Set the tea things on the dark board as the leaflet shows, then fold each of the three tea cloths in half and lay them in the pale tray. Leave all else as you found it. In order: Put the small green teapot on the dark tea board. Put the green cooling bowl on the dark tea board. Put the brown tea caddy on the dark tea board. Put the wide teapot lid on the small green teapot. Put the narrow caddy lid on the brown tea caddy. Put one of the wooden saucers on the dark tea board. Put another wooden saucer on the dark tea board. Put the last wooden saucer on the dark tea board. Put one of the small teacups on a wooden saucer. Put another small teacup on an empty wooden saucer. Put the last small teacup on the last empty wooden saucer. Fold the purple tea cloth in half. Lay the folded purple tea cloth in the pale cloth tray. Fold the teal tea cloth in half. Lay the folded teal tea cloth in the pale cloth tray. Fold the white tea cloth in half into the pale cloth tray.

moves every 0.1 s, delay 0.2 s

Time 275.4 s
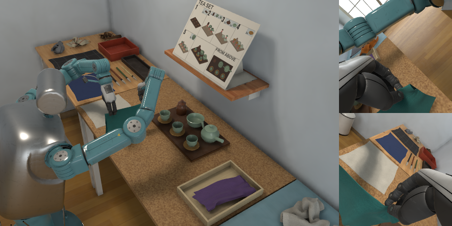C536 R470732585500600499449501586000t515545622i525552625m504554623e467714505 L431732560500600501448499585000t516454622i521441624m504444624e373711627

hold
hold
hold
hold
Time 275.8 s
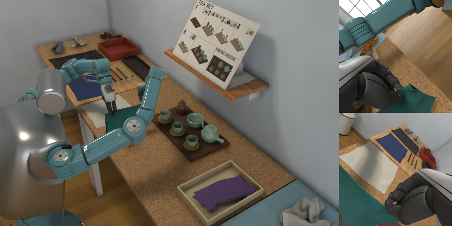C536 R470732585500600499449501586000t515545622i525552625m504554623e467714505 L431732560500600501448499585000t516454622i521441624m504444624e373711627

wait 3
B500494500
B500485501
B501473501
L500500498 B501463501
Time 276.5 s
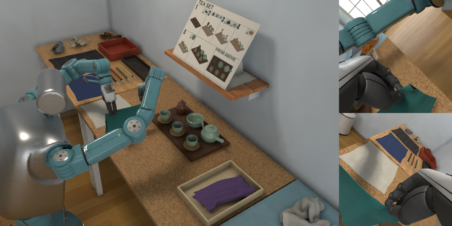C536 R470732584501600499449501586000t515545622i525552625m504554623e468714504 L431732560500600501448500585000t516454622i521441624m504444624e373711626

B501453502
L500500499 B501446502
B501440502
B501436502
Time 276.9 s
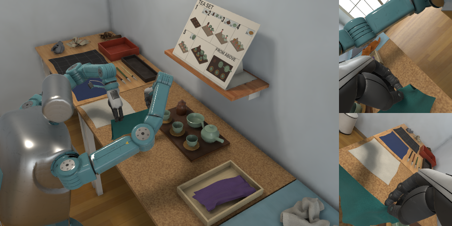C536 R481732571501600499448501586000t515545622i525552625m504554623e477714493 L442732546500600501448500585000t515454622i521441624m504444624e382711614

B502434503
B502434503
B501436503
B501439502
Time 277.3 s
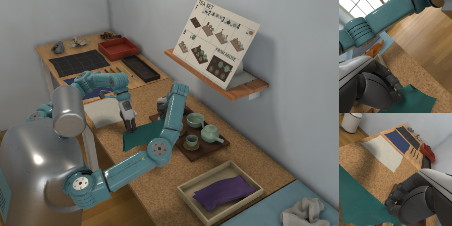C536 R496731552501600499448501585000t515545622i525552625m504554623e494714473 L457732527500600501447499585000t515454622i521441624m504444624e398711593

B501444502
B501451502
B501460501
B501470501
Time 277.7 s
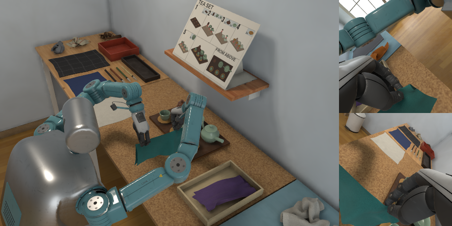C536 R514732530500600500447501585000t515545622i525552625m504554623e511714452 L475732505500600501446499584000t515454622i521441624m504444624e414711572

B500481501
B500491500
B502494500
B506487500
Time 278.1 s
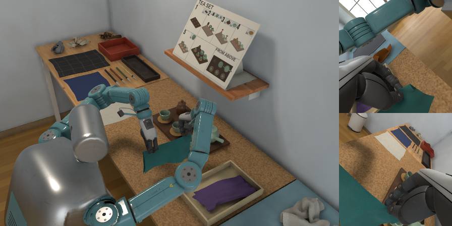C536 R521732522500600500447500585000t515545622i525552625m504554623e520714442 L482732496500600501446499584000t515454622i521441624m504444624e422711561

B510476501
B514464501
B518454501
B521447501
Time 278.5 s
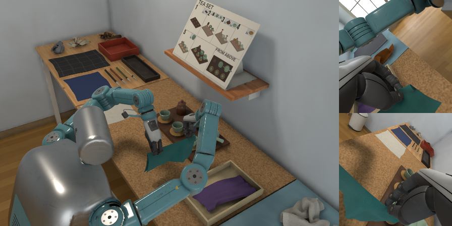C536 R527732518501600499447501585000t515545622i525552625m504554623e525714439 L489732493500600501446500584000t515454622i521441624m504444624e427711558

B523443501
B524441501
B525440501
B524442502
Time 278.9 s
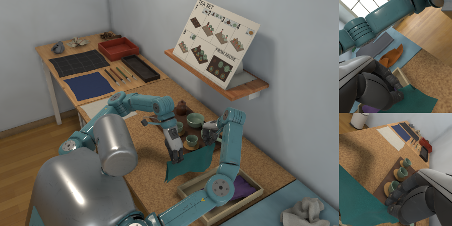C536 R549732506501600499446501584000t515545622i525552625m504554623e545714428 L510732480500600501446500584000t515454622i521441624m504444624e447711547

B522446502
B519453501
B516461500
B512470500
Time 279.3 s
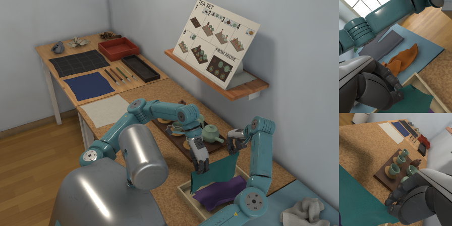C536 R572732493500600499446501584000t515545622i525552625m504554623e569714415 L534732467500600501445499584000t515454622i521441624m504444624e471711533

B508481501
B503492501
hold
hold
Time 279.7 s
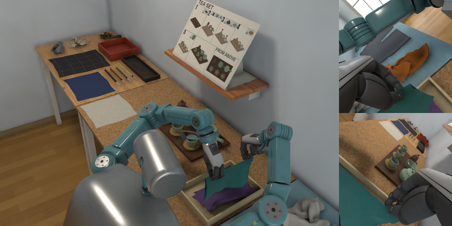C536 R583732487500600500446500584000t515545622i525552625m504554623e582714408 L545732461500600501445499584000t515454622i521441624m504444624e483711526

hold
hold
hold
hold
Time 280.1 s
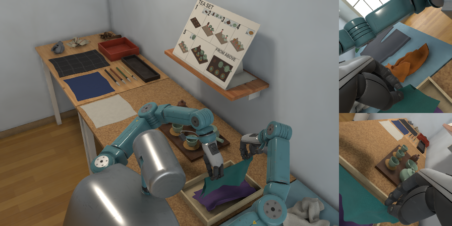C536 R582732487500600499446501584000t515545622i525552625m504554623e582714408 L544732462500600501445499584000t515454622i521441624m504444624e483711526

hold
hold
hold
hold
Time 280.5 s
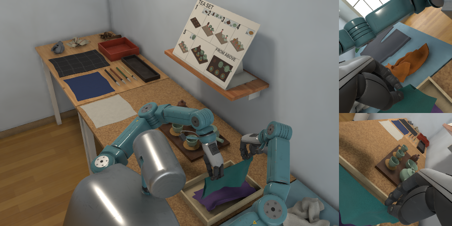C536 R582732487500600499446501584000t515545622i525552625m504554623e582714408 L544732462500600501445499584000t515454622i521441624m504444624e483711526

hold
hold
hold
hold
